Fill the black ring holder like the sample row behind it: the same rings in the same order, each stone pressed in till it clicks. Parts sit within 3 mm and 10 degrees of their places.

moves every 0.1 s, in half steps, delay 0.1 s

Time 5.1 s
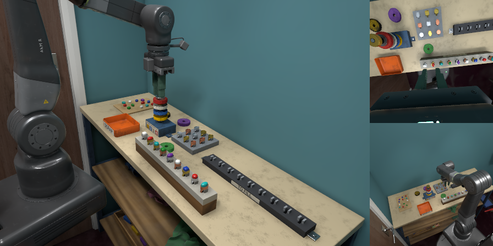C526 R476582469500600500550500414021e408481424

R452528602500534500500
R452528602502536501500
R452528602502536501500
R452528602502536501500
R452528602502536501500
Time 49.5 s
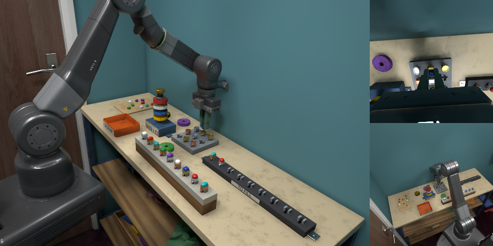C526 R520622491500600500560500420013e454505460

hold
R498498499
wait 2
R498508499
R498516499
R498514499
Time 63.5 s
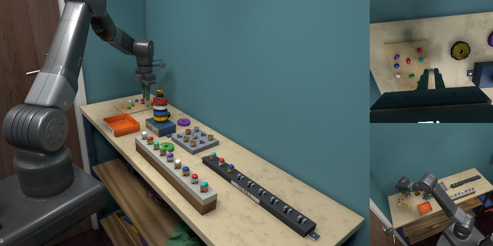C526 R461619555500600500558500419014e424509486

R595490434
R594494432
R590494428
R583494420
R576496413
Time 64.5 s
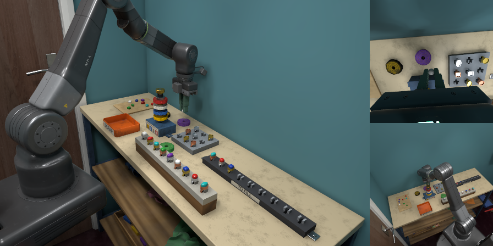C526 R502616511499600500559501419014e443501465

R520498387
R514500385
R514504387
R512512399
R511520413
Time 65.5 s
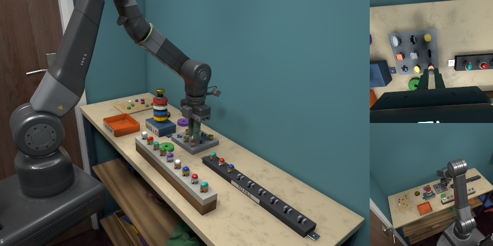C526 R509622470500600500560500420014e448497449

hold
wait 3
R496500501
hold
hold
hold
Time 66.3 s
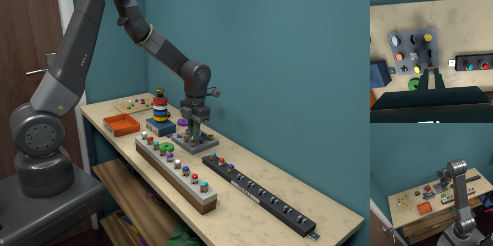C526 R509622470500600500560500420014e448497449

R498508499
R497516501
R497514501
R498506499
hold
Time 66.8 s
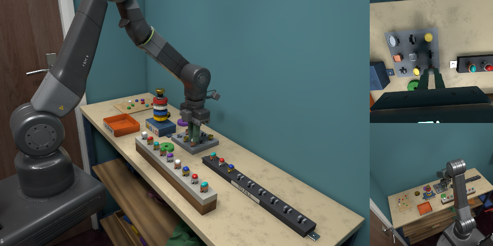C526 R509625470500600500560500420014e449498450

R498500499
R498500499
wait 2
R498506499
R498512499
R498514499
R498518499
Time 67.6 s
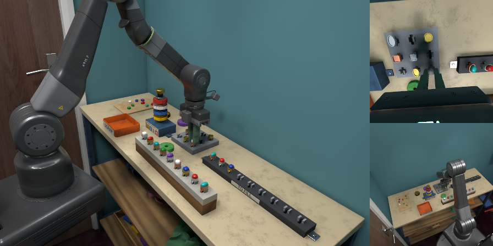C526 R509626470501600500560500420014e450498450

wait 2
R498512499
R498506499
R498500499
R498492499
R496484499
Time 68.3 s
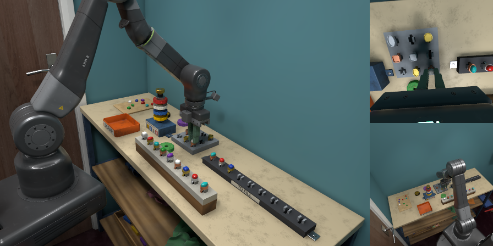C526 R509626470500600500560500420014e449498450

R496476499
R498474499
R498478499
R498486499
hold
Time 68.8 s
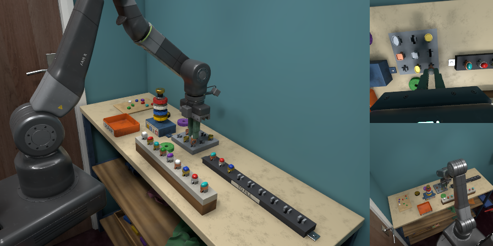C526 R508620470500600500560500420014e447496448

hold
hold
R498484499
R501468496
R511458478
R526456458
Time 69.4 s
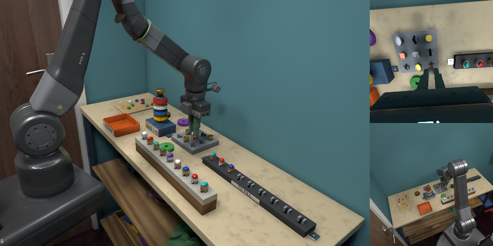C526 R510615468500600500560500420014e444494446

R544464436
R555478421
R559490414
R559496414
R557502414500502500500
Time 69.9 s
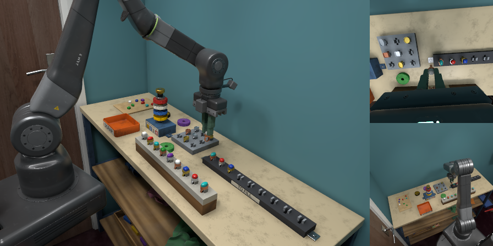C526 R522609451500600500560500420014e451495437

R559506414
R559510416498502499500
R556516419
R547524431
R536528448
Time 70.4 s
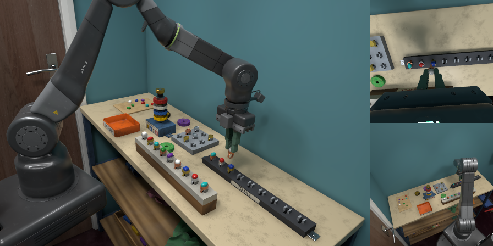C526 R539613428500600500559500419014e464502429

R518526470501502498500
R507520485
R502512494
R498506499
R497502501
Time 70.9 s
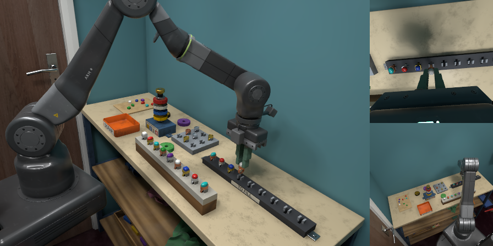C526 R543619422500600500558500419014e468505427

hold
hold
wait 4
R496502499
R496504499
R498508499
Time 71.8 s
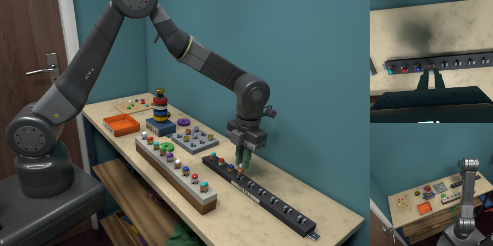C526 R543620422500600500558500419014e468505427

R498510499
R498514499
R496516499
R496518499
R498516499
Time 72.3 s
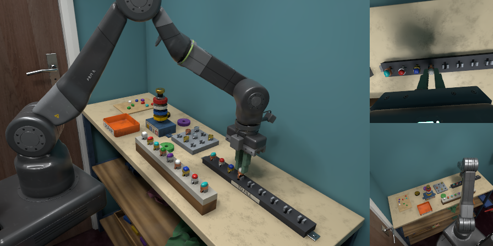C526 R543624422500600500558500419014e471507428

R497510501
R497504501500500500510
hold
hold
hold
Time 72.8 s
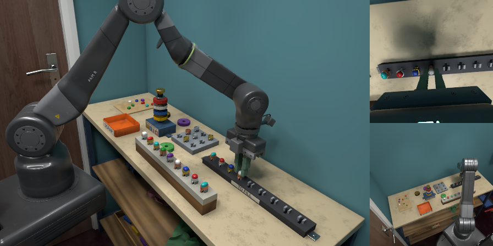C526 R543626422500600500558500419024e471508428

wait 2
R496482501
R494466506500500500497
R481452527
R468448555
R454450576
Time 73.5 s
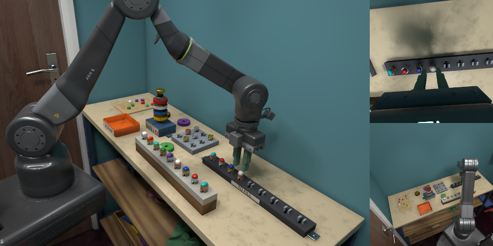C526 R540618426500600500558500419023e465502430

R447454586500502500500
R445458592
R445462592500504500500
R445464592500506500500
R443466593500506500500
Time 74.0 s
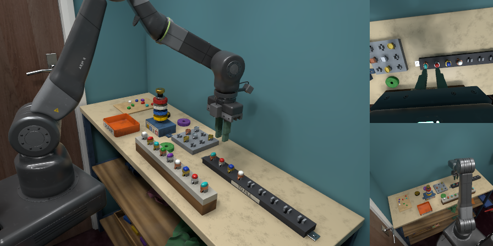C526 R527607450500600499556499417021e450495438

R443466593502508501500
R443466593502510501500
R445464592502514501500
R444464593500514500500
R444466593500516500500
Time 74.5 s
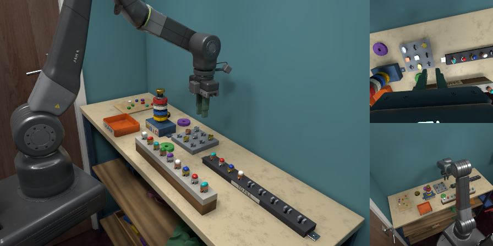C526 R511597478501600499546499411021e438491445

R444466593502518501500
R445466592502520501500
R445466592501520503500
R443470593500522500500
R444476593500524500500
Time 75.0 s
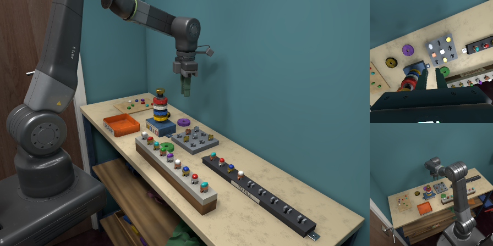C526 R498589500500600500531500405021e430490451

R442484595502524501500
R444492595502524501500
R442500595502524501500
R444510595502522501500
R444520593502522501500
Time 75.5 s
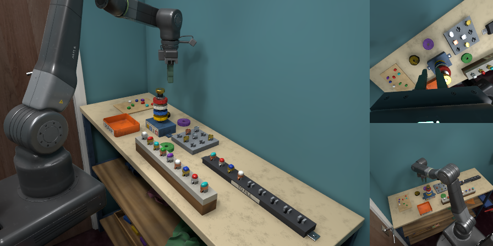C526 R482587526500600500509500400021e426494463

R445530592500522500500
R446540588500520500500
R449546586502518501500
R449550585502516501500
R450554583502516501500
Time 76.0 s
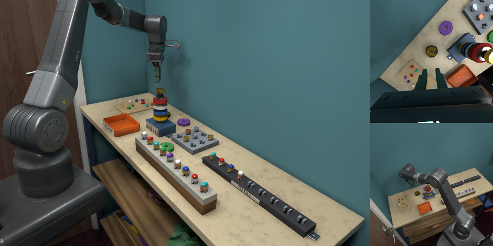C526 R468597551500600499491499400021e423504480

R451556581502514501500
R453554581502512501500
R453556581502510501500
R453558579502506501500
R456554570500504500500
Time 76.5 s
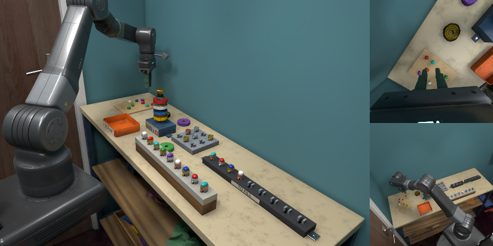C526 R454614576500600499479499402021e419519498

R464548558501504498500
R477538539
R488524519502502501500
R496512507
R499506502
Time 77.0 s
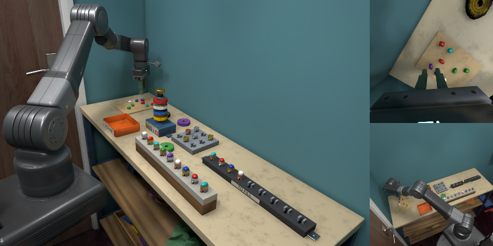C526 R448623585500600499477499403021e417529506

hold
hold
hold
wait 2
R502498494
hold
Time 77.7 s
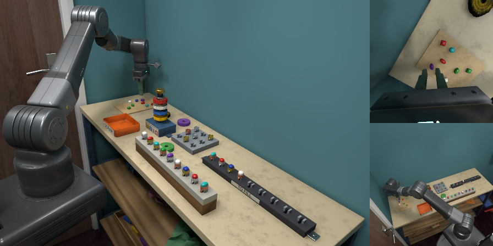C526 R448624585500600500477500403021e417529506

hold
hold
R501508496500502500500
R500520494
R499526496
R501524498
